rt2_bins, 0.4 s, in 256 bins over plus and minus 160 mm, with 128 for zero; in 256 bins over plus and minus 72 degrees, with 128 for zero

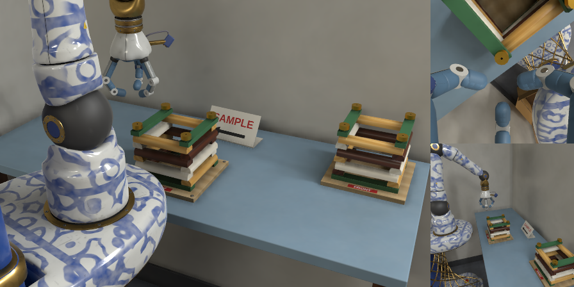R 342 171 1035, 0 1 -100, -85 -53 -1, 36, tips 0 -26 132, 22 13 133, -23 14 133. Base. Camera -395 -641 1463, 70 55 -46, 61 -79 0

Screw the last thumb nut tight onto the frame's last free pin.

0 127 127 138 128 128 128 189 128 128 128 128 128 128 128 128 128 128 128 128
